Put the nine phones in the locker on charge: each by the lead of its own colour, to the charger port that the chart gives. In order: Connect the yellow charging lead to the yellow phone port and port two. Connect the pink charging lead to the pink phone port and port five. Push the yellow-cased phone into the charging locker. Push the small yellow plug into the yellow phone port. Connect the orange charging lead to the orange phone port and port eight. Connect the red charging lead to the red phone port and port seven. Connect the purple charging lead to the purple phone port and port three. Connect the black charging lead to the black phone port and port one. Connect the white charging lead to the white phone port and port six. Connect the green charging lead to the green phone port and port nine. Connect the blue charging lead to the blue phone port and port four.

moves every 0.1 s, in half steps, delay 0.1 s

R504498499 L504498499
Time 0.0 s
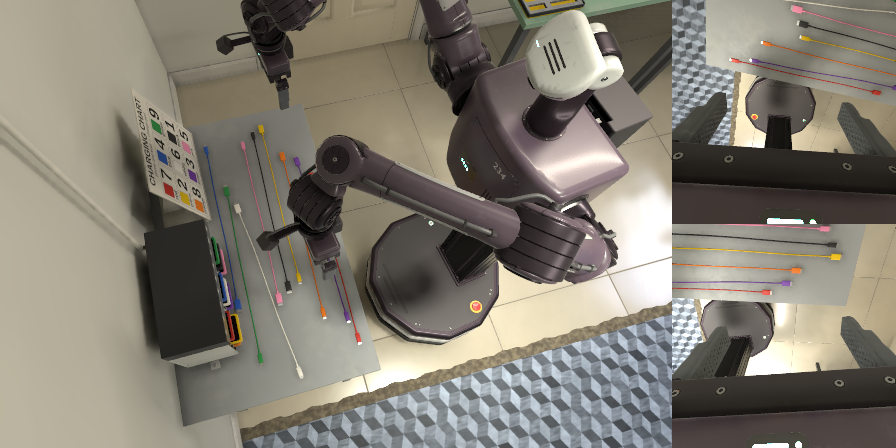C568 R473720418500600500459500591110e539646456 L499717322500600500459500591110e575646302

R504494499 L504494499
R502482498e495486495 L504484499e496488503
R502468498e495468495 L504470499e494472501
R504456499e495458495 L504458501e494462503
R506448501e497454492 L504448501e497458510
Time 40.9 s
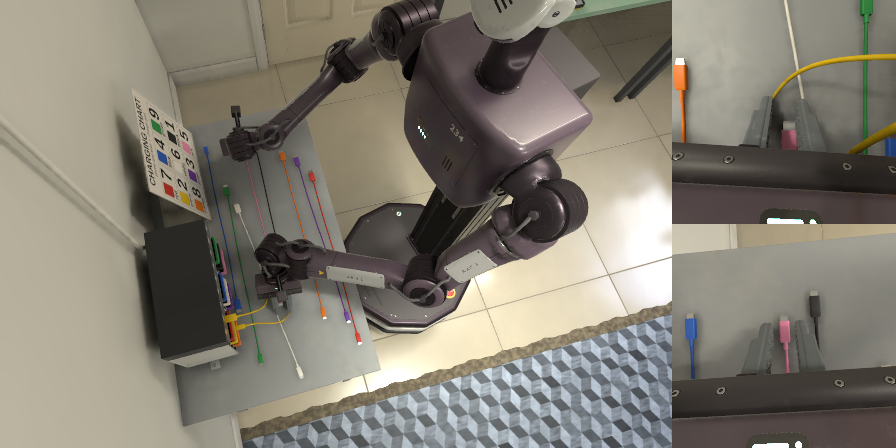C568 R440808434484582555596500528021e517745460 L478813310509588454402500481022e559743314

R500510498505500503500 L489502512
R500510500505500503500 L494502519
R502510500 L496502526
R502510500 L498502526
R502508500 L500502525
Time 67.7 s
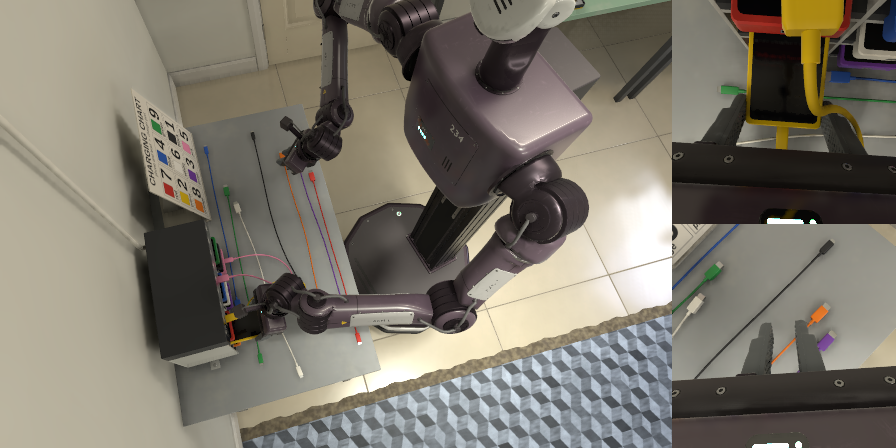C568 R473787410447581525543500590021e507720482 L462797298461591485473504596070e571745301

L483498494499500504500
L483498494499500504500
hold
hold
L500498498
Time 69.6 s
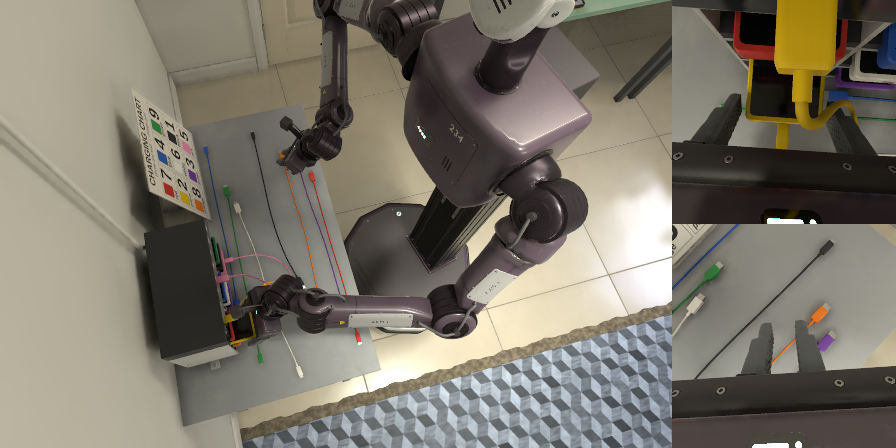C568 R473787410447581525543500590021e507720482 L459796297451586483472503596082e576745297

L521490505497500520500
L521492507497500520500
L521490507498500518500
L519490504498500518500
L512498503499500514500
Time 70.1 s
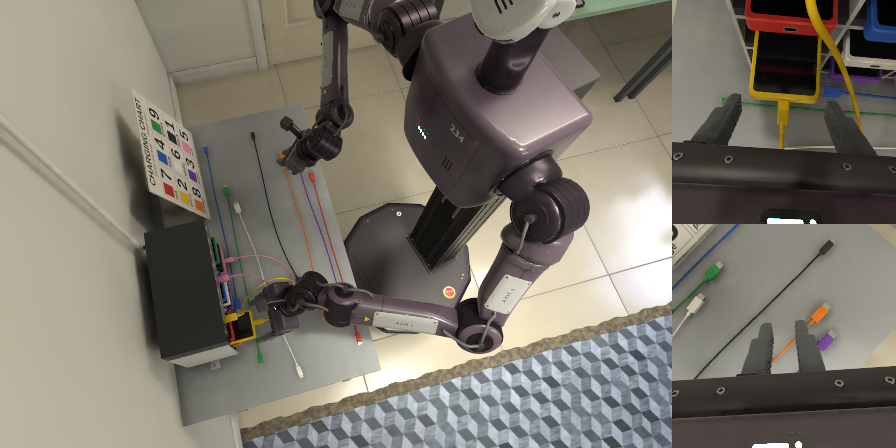C568 R473787410447581525543500590021e507720482 L464793299437575481471501596082e588744290

L504502499498500508500e505492487
L500502500499500504500
L500502500
L502500500500500502500
hold
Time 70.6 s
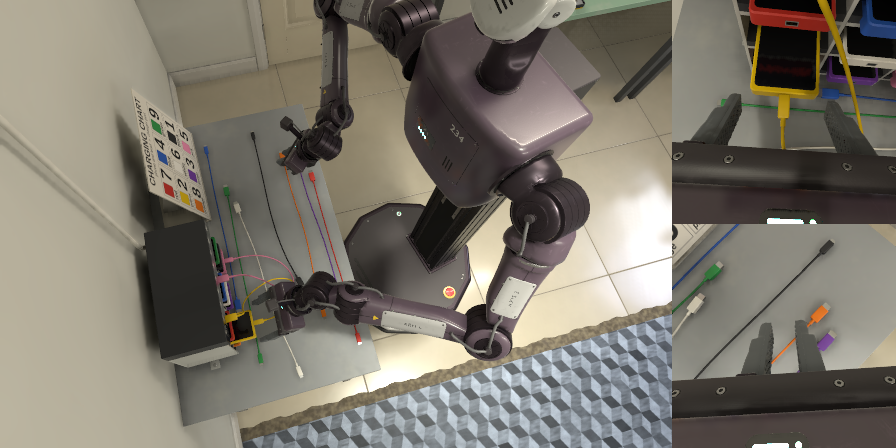C568 R473787410447581525543500590021e507720482 L465794299433571480471500596082e589743288

hold
L502500498500500500460
L502500498500500500460
L502498500500500500460
L502498500
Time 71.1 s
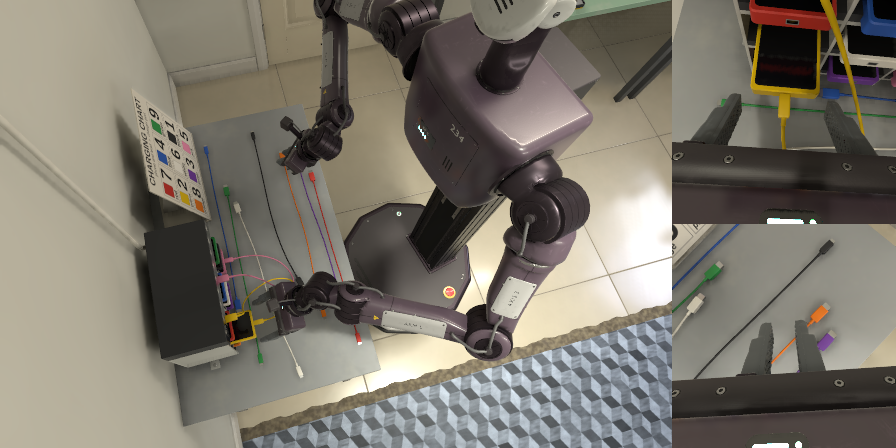C568 R473787410447581525543500590021e507720482 L465794299433571480471500596082e589743288

hold
L502498500500500500460
L502498500500500500460
L502498498500500500460
L502498498500500500460
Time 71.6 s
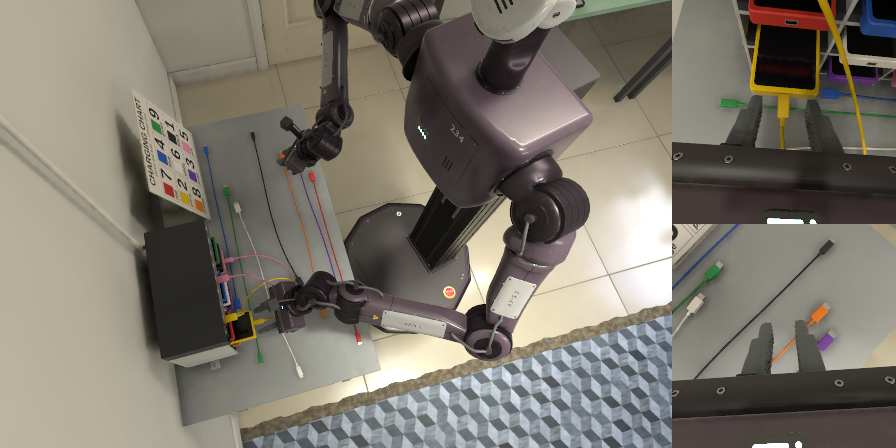C568 R473787410447581525543500590021e507720482 L465794299433571480471500596042e589743288

L502498500500500500468
hold
hold
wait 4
L500498498
hold
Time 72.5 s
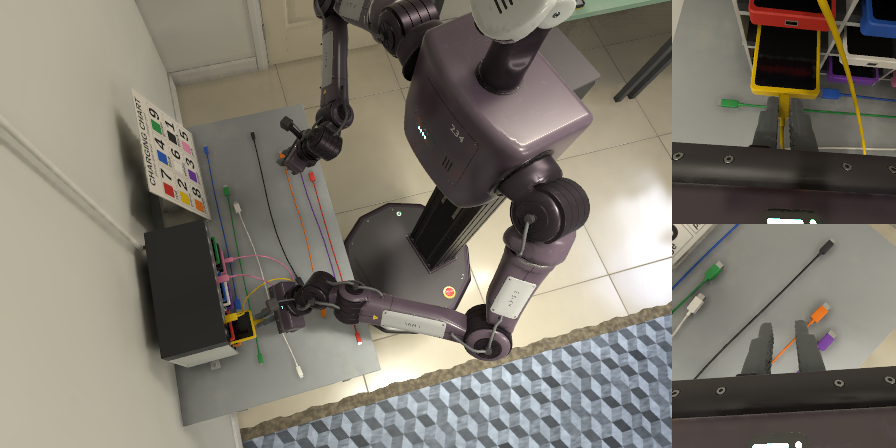C568 R473787410447581525543500590021e507720482 L465794299433571480471500596010e589743288

L497498497
L490498498
L486498497
L486498497
L489498495
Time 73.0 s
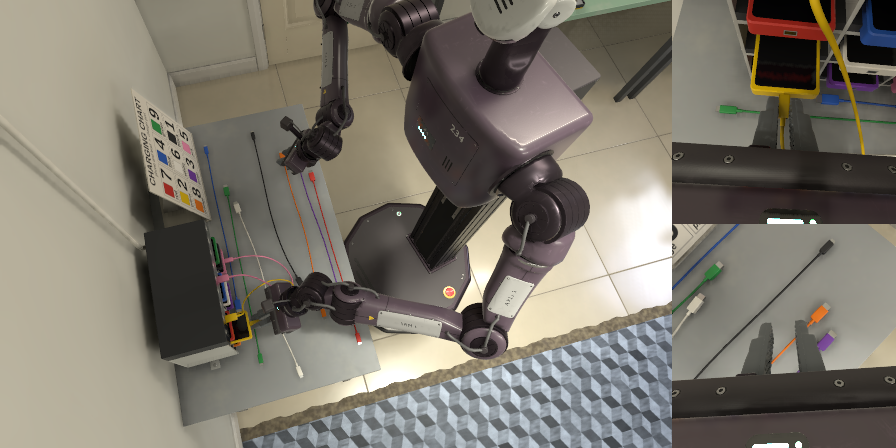C568 R473787410447581525543500590021e507720482 L462794299433571480471500596010e587743289

L489498495
L487498495
L487498495
L487498495
L487498495
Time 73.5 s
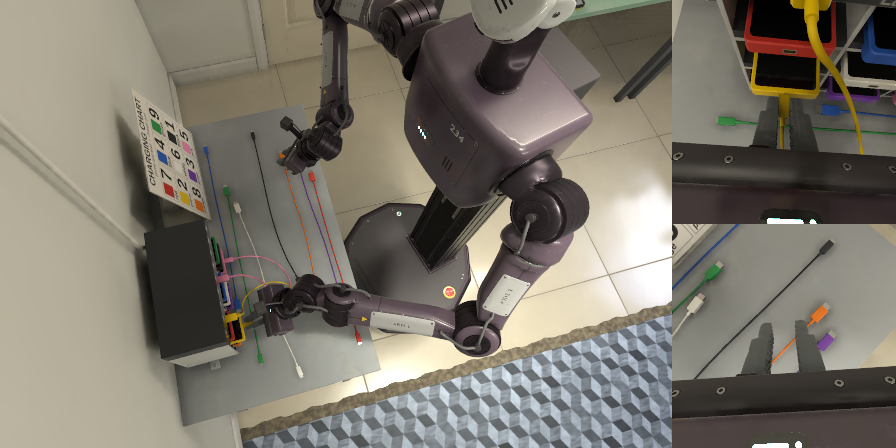C568 R473787410447581525543500590021e507720482 L458794297433571480471500596010e583743290

L487498495
L487498495
L487498495
L485498494
L487498495
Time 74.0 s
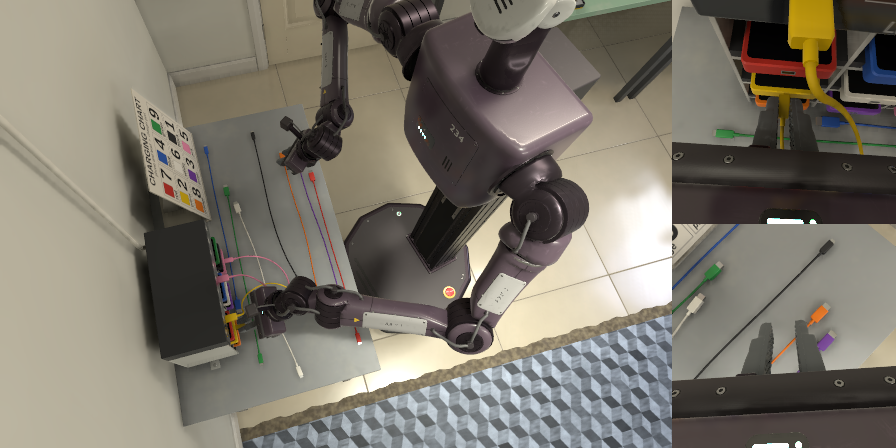C568 R473787410447581525543500590021e507720482 L454794296433572480471500596010e579743291

L487496495
hold
L487496493501500504500
hold
hold
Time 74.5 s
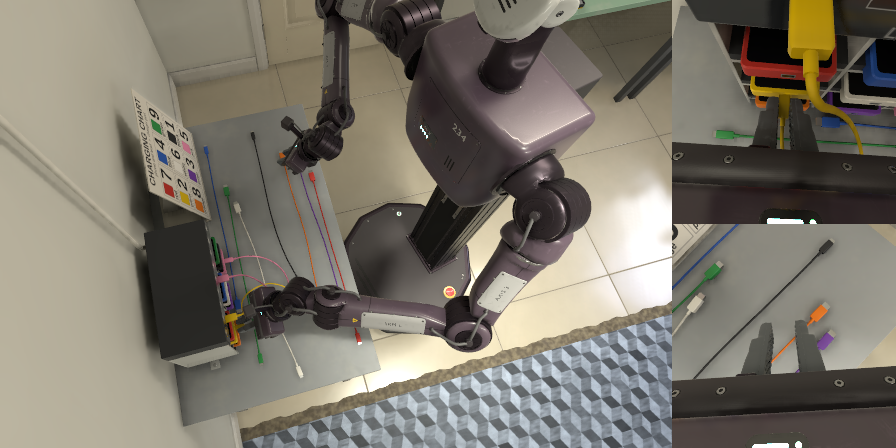C568 R473787410447581525543500590021e507720482 L454794296434572481472500596010e578743292

L497498497
L504498499499500504511
L504498501
L504498501
L504498501500500502500
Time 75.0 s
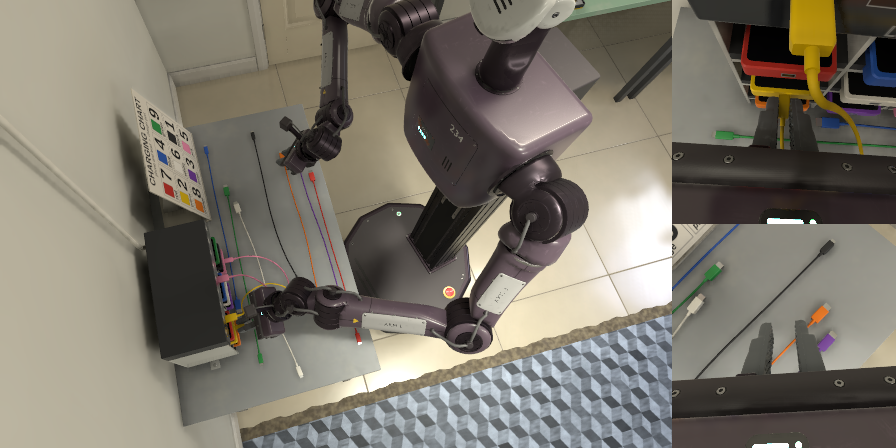C568 R473787410447581525543500590021e507720482 L454794296433571480472500596014e579743291

hold
hold
hold
hold
R503504507500512498504 L521482505
R501512515498524498500 L545468510
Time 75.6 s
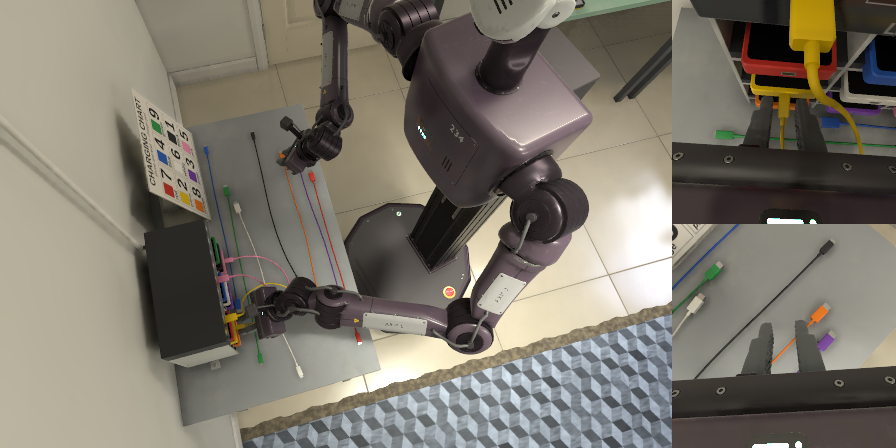C568 R473788410448581527546500589021e508721482 L455792296432571480472500596021e581743291

R502516519497528497500 L570474518e556500478
R501516521497530495500 L589484524e569496475
R501516523497534495500 L600492527e580492475
R501518523497534497500 L604496528e582484476
R499518522497532497500 L604498528e578476473
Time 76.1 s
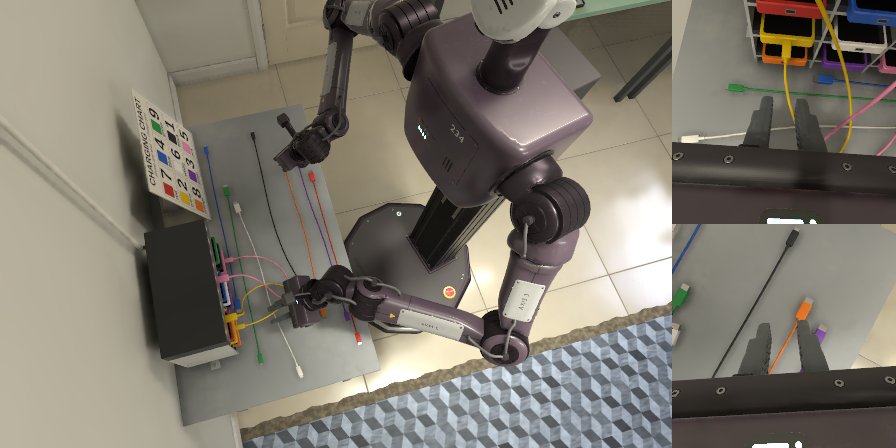C568 R473793416461584538570500571025e514729479 L479788303432571480472500596021e602741284

R499518522497532497500 L604498530500498500500e572468471
R499520522497534497500 L604498528500492500500
R499520522497534497500 L597500526500484498500
R499524522495532497500 L570504518501472496500
R499530522495532497500 L543508510501466494500
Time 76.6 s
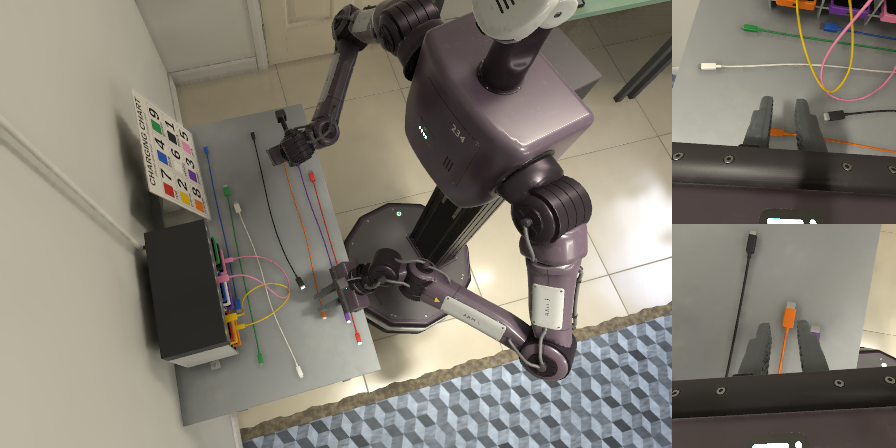C568 R472799422478587544589500546025e520736475 L504787310436572473460499592021e614735279

R497534520496530499500 L525510506501464494500
R498532516498524500500 L516510504501462494500e393512500
R502520511498512500500 L512508503501466494500e380496495
L510506502503472497500e373474491
L510504502503472497500e364448483
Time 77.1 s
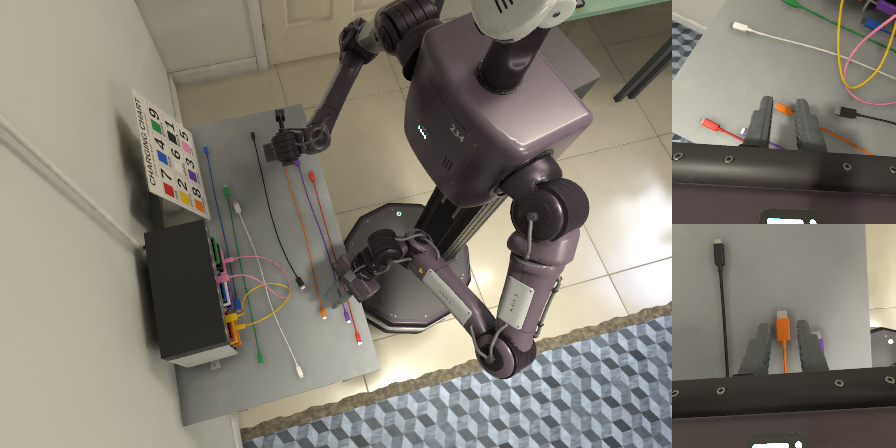C568 R471806426487588545596500529025e525740472 L509790312451576458434499575021e588735278

L507506497503468497500e379440489
L503506495501462496500e424460499
L500508498503462495500
R502498498 L496508499505464495500e489516520
L494510501505464497500e503528523
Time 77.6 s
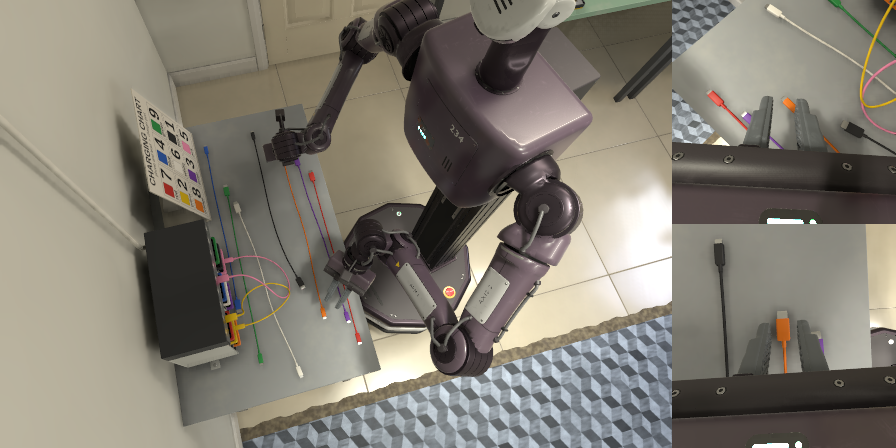C568 R471806426486588545595500530025e525740472 L509793312469579447413500550021e570727278

L492510498505462497500e506532526
R502498500500502500500 L493510496507464497500e504530528
L493512496506464499500e503530530
L492512498506464499500e501528533
L492512498506464499500e501528533
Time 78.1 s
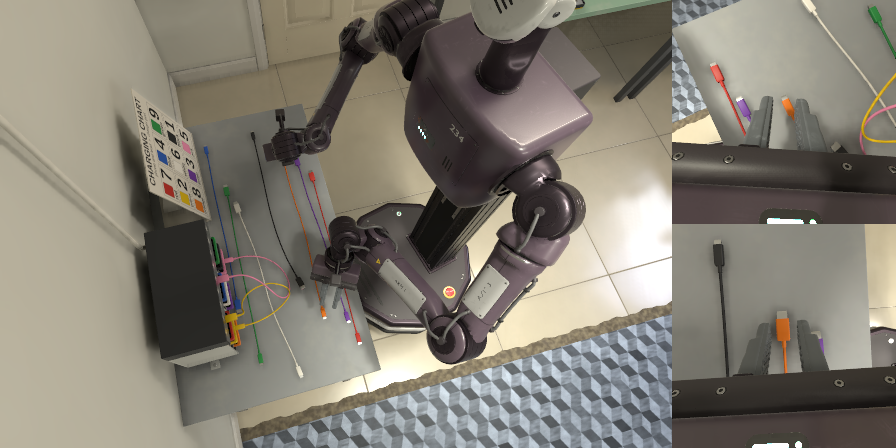C568 R471806426487588545596500529025e525740471 L507796311491583444401500516021e570735286

L492514498506464499500e501526533
L496518499506466499500e502528535
L497522497506466501500e502524535
L498524498506466501500e498520536
L500524500504468501500
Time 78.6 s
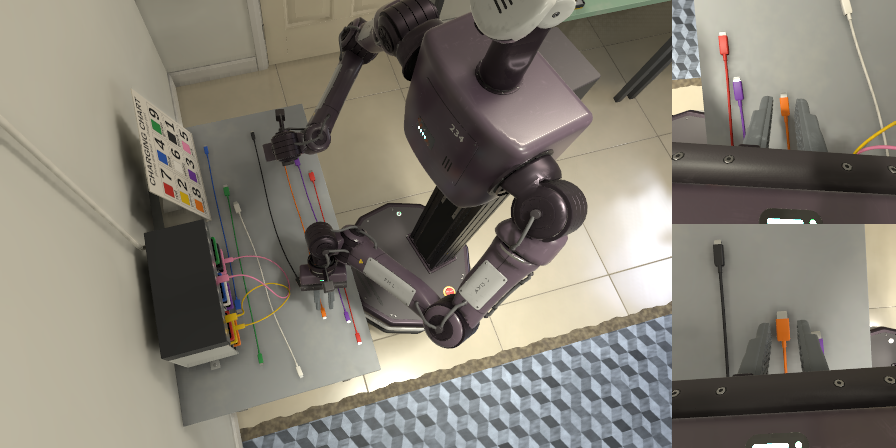C568 R471805426487588545596500529025e525740472 L505802310509586449402500482021e570741295

L504520501504476501500
L504510499502488502500
R502498498 L502502498
hold
hold
hold
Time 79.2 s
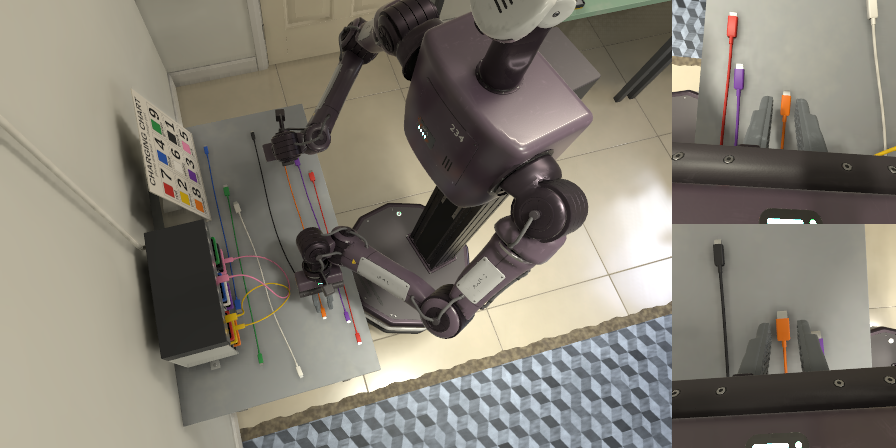C568 R471806426487588545596500529025e525740471 L505805311514586452404500471021e569743299

hold
R502498500 L500498498
hold
R502498500
L502498500
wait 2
R502504498 L502502498494500499500
R502514498 L502508498485498494500
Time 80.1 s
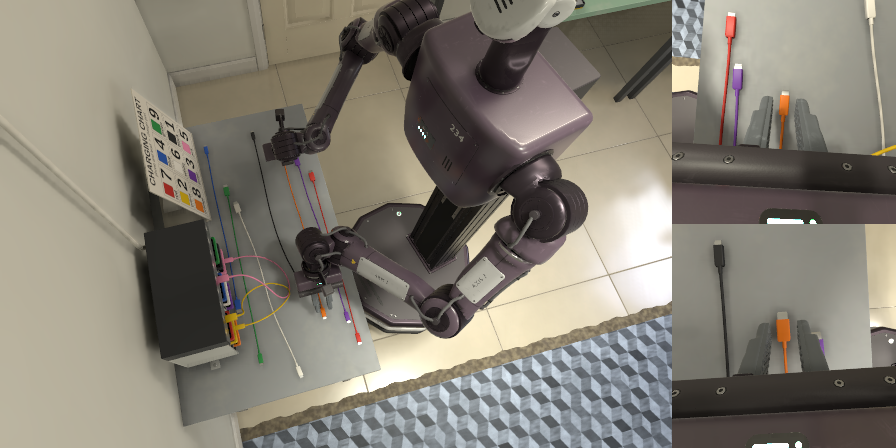C568 R471806426487588545596500529025e525740471 L505805310515585450404500471021e568743299

R500520500500502500500 L500512500477498493500
R500522500 L500512498473500492500
R500520498 L500510498473498494500
R502516498 L500510498473498494500e481502530
R502510498500500502500 L502516498481500494500
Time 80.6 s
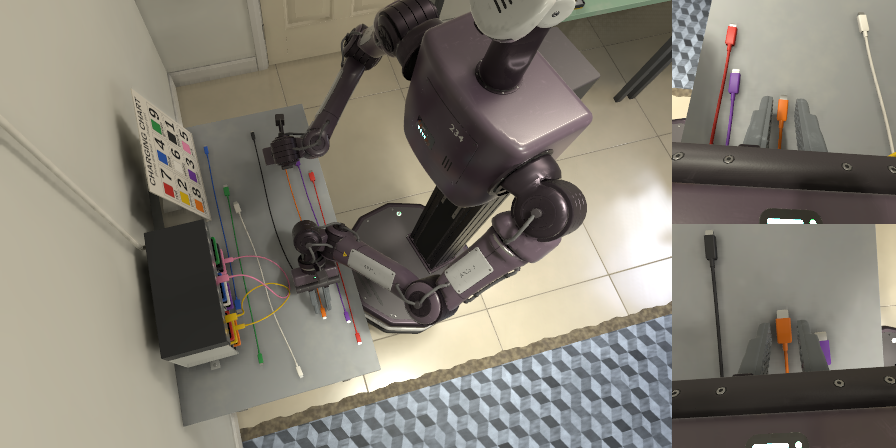C568 R471812426487588545596500528025e527743468 L504809310522569431405500470021e560741305

R502508500 L504522499489500495500
R502506500 L502518498494500499500
L502512500
hold
L502500498500500500500
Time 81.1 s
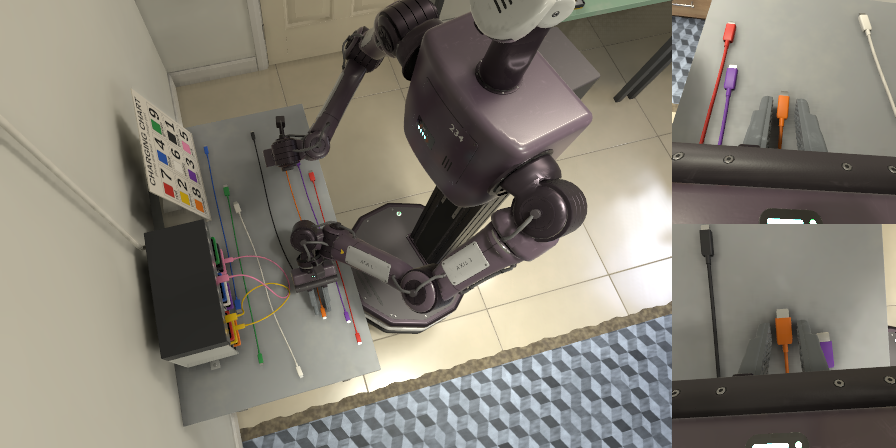C568 R471813426487588545596500528025e528744468 L504813310524565427405500469021e560743310

R502498498500500500475 L502498498500500500479
hold
hold
hold
hold
hold
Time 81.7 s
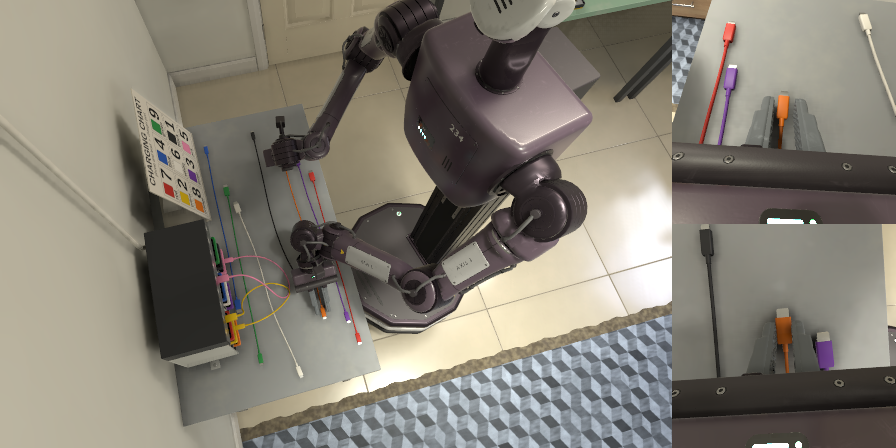C568 R471813426487588545596500528014e528744468 L504813310524565427405500469011e560743310

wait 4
L504500501
hold
hold
R505484497 L519482504509500504500
R505468495 L530464511519500506500e545504437
R503460495 L515454506523500507500e547504447
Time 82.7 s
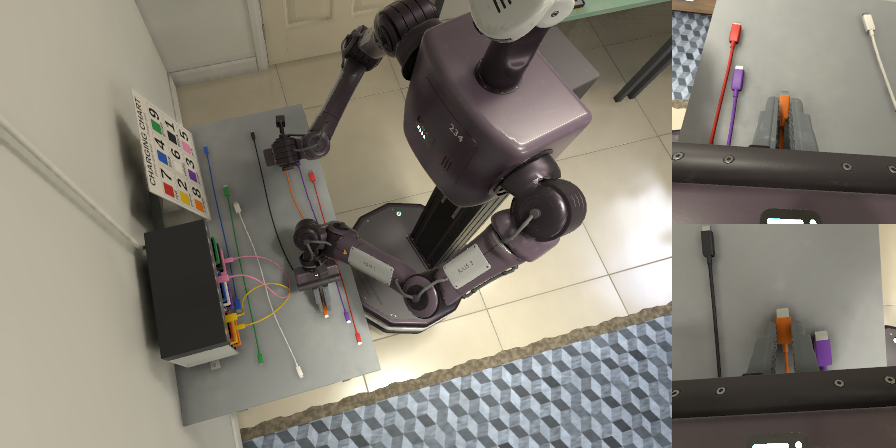C568 R471810426487588545596500528014e526742469 L507809312522570432405500470010e564743303

R504460491 L492454500521502507500e527500471
R505462487500494500500 L482466498514514503500
R506464483500490498500 L488482497504528501500
R506468475500486500500 L499492496498534500500
R509474469500482500500 L507498495496536499500
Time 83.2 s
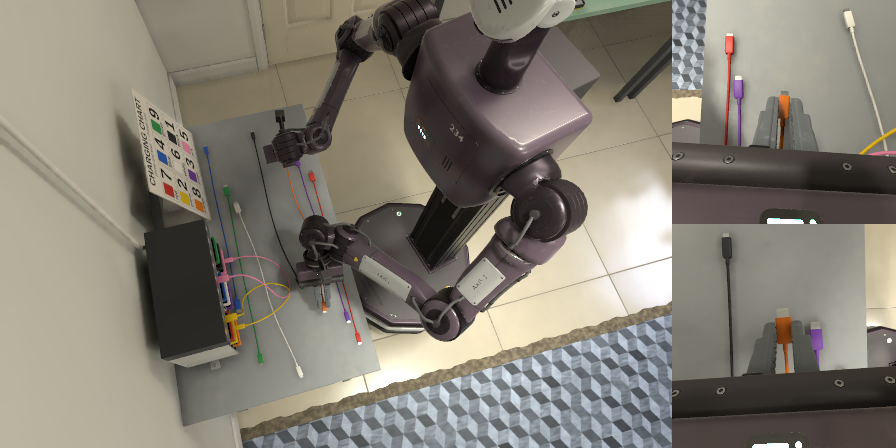C568 R472801421484589544594500535014e521738472 L505802311508577437401500487010e570742295

R510480467500482500500 L509500496496536501500
R510482467498482500500 L509500496496534501500
R509482469498480500500 L507500497494536501500
R507480469498480500500 L507500497494536501500
R508482467500482500500 L509498498496536501500
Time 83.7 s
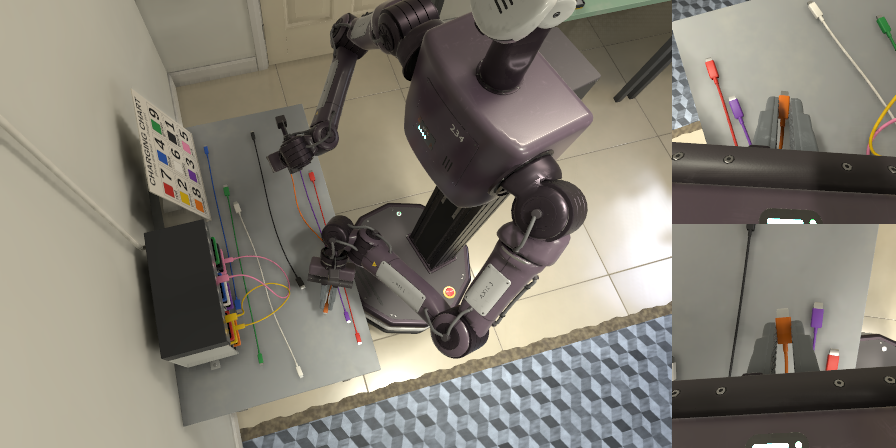C568 R474795413476589539586500551014e517737472 L506802310485574434402500522010e574737286

R510482467500482500500 L509500498496536501500
R510482467498482500500 L509500496495536503500
R509482469498480498500 L507500495497534503500
R509480469500480500500 L507500497497534503500
R509480469498482500500 L509500498495536503500
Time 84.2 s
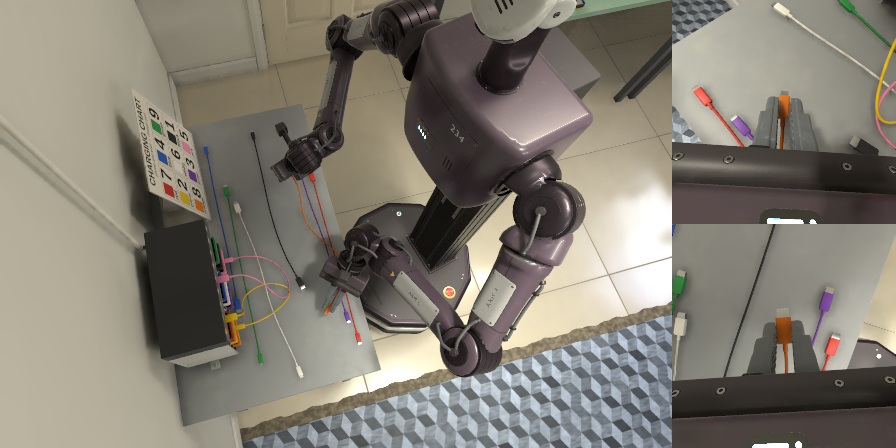C568 R476791404470589534575500566014e514737470 L508802310462570440415500553010e575728276

R509482469498482500500 L507498497495536503500
R508482467500480500500 L506498499497536503500
R509482469500480500500 L508500500497536503500
R509482469498482498500 L509502498497536503500
R509482469498482498500 L500500498497536503500
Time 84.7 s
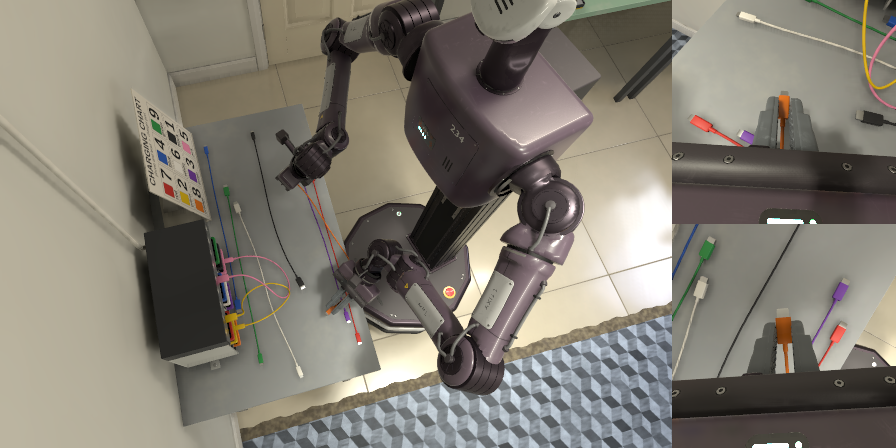C568 R478786395466590527562500579014e512738467 L510802309441567455439500579010e568712269

R507482469500482500500 L489502495497536503500
R507482469500482500500 L459508493497534503500e504482491
R509482469498480500500 L430510492500532502500e541514483
R509482469498480500500 L414510489500526500500e553532485
R509480469500480500500 L407508485500520500500e540536497
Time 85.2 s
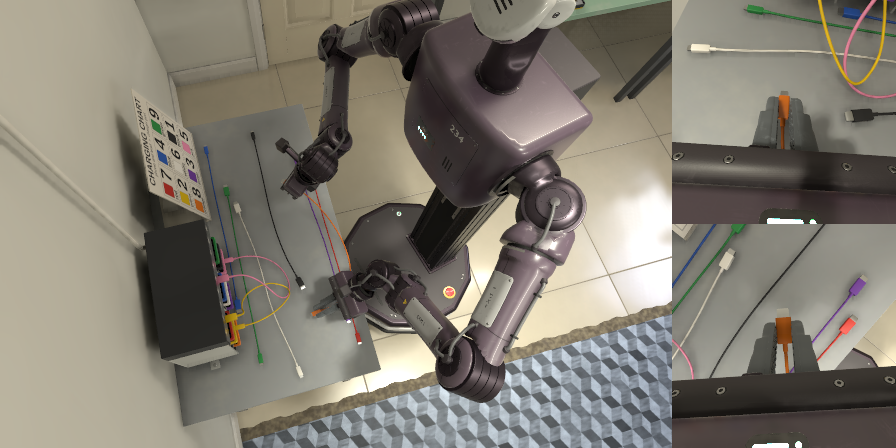C568 R480781386462590520546500589014e510739464 L495805307428564474466500594010e570709267

R507480469500482500500 L408506479500512500500
R507482469498482500500 L411502477
R509484471498482498500 L413498478502502500500
R508484473500482498500 L419498477e469506520
R507486479500486500500 L429498480500500500500e464504523
